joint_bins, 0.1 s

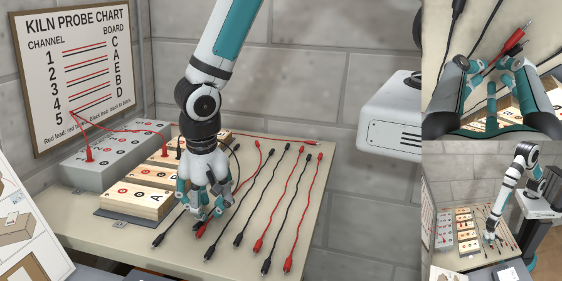R joints -38 41 114 -17 30 61, 433 248 22, 3 -17 -99, 99 -12 5, 34, tips 0 -25 146, 23 -8 147, 15 20 147, -15 20 146, -24 -8 147. Torso joints 767. Base. Camera 34 858 468, 50 -78 -38, -84 -54 0

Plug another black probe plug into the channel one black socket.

131 127 130 127 127 127 55 128 128 128 128 128 128 128 128 128 128 128 128 128 128 128 128 128 128 128
